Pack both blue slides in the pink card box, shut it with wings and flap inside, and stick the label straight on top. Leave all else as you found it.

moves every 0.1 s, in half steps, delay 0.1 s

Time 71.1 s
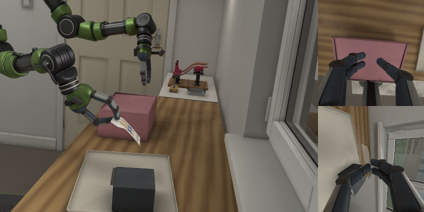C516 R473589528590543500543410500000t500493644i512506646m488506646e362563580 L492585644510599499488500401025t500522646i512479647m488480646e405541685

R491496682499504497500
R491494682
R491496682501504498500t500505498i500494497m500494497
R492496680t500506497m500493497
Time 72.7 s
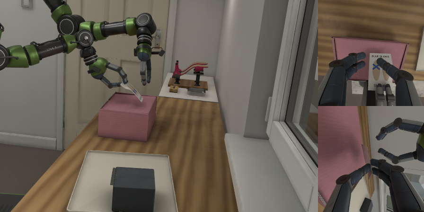C516 R470587639591541490541409496000t500493644i512506646m488506646e355565597 L492585644510599499488500401025t500522646i512479647m488480646e405541685

R477562533501500507500t500504499i500496498m500495498 L483540503
R477562515503500508500 L479554503
R476558508503498508500 L477558502501498498500
R483542503t500504498i500495498 L483544503
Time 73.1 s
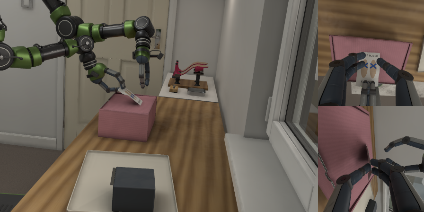C516 R467596647589544490544410495000t500493645i512506646m488506646e356565599 L490590644510599499489500401025t500522646i512479647m488480646e403543686

L488528501
R496510500499500502500
hold
hold
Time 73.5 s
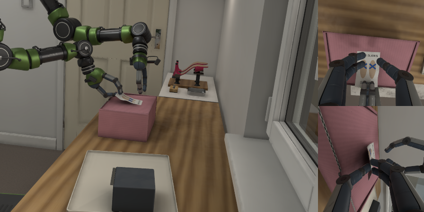C516 R465601647588547491546412495000t500493645i512506646m488506646e355565599 L488595644511599499490500401025t500522646i512479647m488480646e401545686

hold
hold
L497500501
R498502499
hold
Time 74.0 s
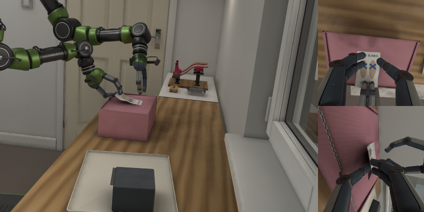C516 R465601647588547490547412495000t500493645i512506646m488506646e355565599 L488595644511599499490500401025t500522646i512479647m488480646e401545686

hold
L489522504499500502500
L481542506499500506500
L475558510
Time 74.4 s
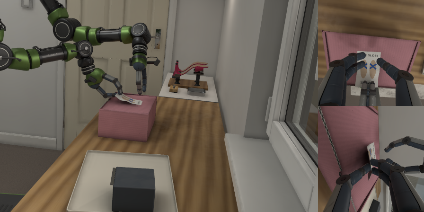C516 R465602647588547491547412495000t500493645i512506646m488506646e355565599 L488596645510599499490500401025t500522646i512479647m488480646e401545686

Rt500503499i500497499m500496498 L475560510501502507500
Rt500501499i500499499m500499499 L483554507
Rt500499500i500501500m500501500 L489546504
Rt500498500i500502500m500502500 L495532502
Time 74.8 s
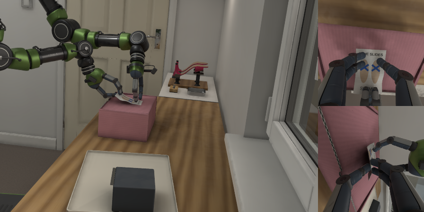C516 R465602647588547490547412495000t500493644i512506646m488507646e355565599 L484605646507600499489500401025t500522646i512479647m488480646e399546687

Rt500496500i500503500m500504500
Rt500495500i500505500m500505500
Rt500489500i500510500m500510500
Rt500489500
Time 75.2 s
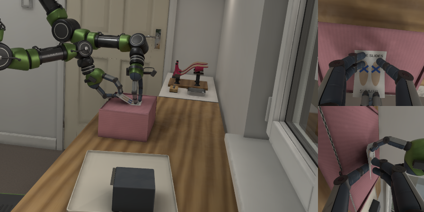C516 R465602647588547490547412495006t500488645i512510646m488511646e355565599 L484607646507600499489500401024t500521645i512479646m488480646e399546687

Rt500490500 Lm500499501
Rt500493500
hold
Rt500499501 Lt500501501
